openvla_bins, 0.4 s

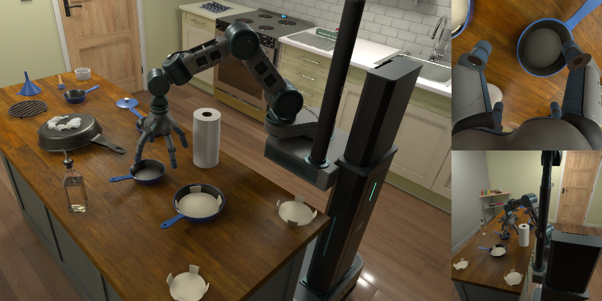R -225 2 1277, -5 82 56, -55 -49 67, 160, tips 0 -92 157, 91 0 157, 0 92 158, -92 0 158. Base. Camera 818, 5 -83 -56

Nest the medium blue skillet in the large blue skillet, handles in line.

103 81 195 126 160 149 255 128 128 128 128 128 128 128 128 128 128 128 128 128 128 128
